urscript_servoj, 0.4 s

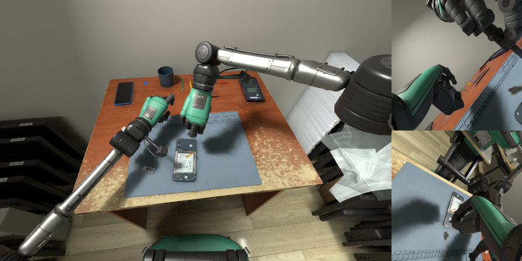R joints 92 18 -94 73 117 -89 -117, 466 -7 843, 11 10 -99, -97 22 -9, 0, tips 12 38 124, 21 48 122, 4 55 123, -9 33 67, -19 34 62. L joints 13 29 -27 104 -3 -8 22, 583 95 825, 73 -26 -63, -52 38 -76, 10, tips 17 -29 107, 18 -65 108, 6 -43 74, -10 -40 66, -21 -40 60. Torso joints 218. Base. Head 0 44. Camera 148 0 1259, 60 0 -80, 0 -100 0
servoj([1.6036, 0.3158, -1.6490, 1.2671, 2.0494, -1.5567, -2.0500]) # right
rq_move(255) # right
set_thumb([0.012, 0.038, 0.124]) # right
set_index([0.021, 0.048, 0.122]) # right
set_middle([0.004, 0.055, 0.123]) # right
set_ring([-0.009, 0.033, 0.067]) # right
set_little([-0.019, 0.034, 0.062]) # right
servoj([0.2326, 0.5065, -0.4640, 1.8160, -0.0490, -0.1342, 0.3908]) # left
rq_move(227) # left
set_thumb([0.017, -0.029, 0.107]) # left
set_index([0.018, -0.065, 0.108]) # left
set_middle([0.006, -0.043, 0.074]) # left
set_ring([-0.010, -0.040, 0.066]) # left
set_little([-0.021, -0.040, 0.060]) # left
set_torso([0.218])
set_base([0.000, 0.000, 0.0000])
set_head([0.0025, 0.7664])

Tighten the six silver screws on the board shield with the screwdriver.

servoj([1.6001, 0.3313, -1.6460, 1.2863, 2.0495, -1.5392, -2.0198]) # right
rq_move(254) # right
set_thumb([0.011, 0.046, 0.122]) # right
set_index([0.020, 0.047, 0.122]) # right
set_middle([0.005, 0.049, 0.120]) # right
set_little([-0.018, 0.034, 0.063]) # right
rq_move(228) # left
set_thumb([0.017, -0.028, 0.107]) # left
set_ring([-0.010, -0.040, 0.065]) # left
set_base([0.000, 0.000, 0.0003])
set_head([0.0038, 0.7662])
